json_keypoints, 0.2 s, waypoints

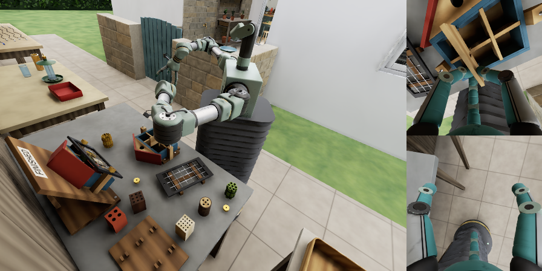R 492 -317 198, 46 -10 -88, -73 -60 -31, 142, tips 0 -82 147, 71 41 147, -71 41 147. L 378 218 121, 3 2 -100, 82 -57 2, 2, tips 0 13 146, 6 -5 144, -4 -5 145. Base. Camera 179 963 738, -1 -78 -63, -99 -8 11
{"right": {"points": [437.1, -305.5, 303.8, 551.6, -268.1, 223.4, 432.9, -366.1, 172.4], "thumb": [0.0, -81.9, 146.7], "index": [70.7, 40.8, 146.7], "middle": [-70.7, 40.8, 146.7]}, "left": {"points": [373.8, 215.7, 240.5, 387.0, 211.9, 120.8, 368.8, 224.7, 120.4], "thumb": [0.0, 12.6, 146.2], "index": [6.0, -5.3, 144.1], "middle": [-4.3, -5.3, 145.3]}, "base": [0.0, 0.0, 0.000]}

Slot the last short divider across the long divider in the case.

{"right": {"points": [437.0, -305.3, 303.9, 551.4, -268.0, 223.5, 432.8, -366.0, 172.5], "thumb": [0.0, -81.8, 146.7]}, "left": {"points": [371.3, 214.2, 237.1, 393.6, 207.0, 117.8, 361.3, 229.2, 116.9], "thumb": [0.0, -10.4, 132.1], "index": [-16.7, 9.7, 125.3], "middle": [20.4, 11.9, 123.3]}, "base": [-0.1, 0.0, 0.000]}
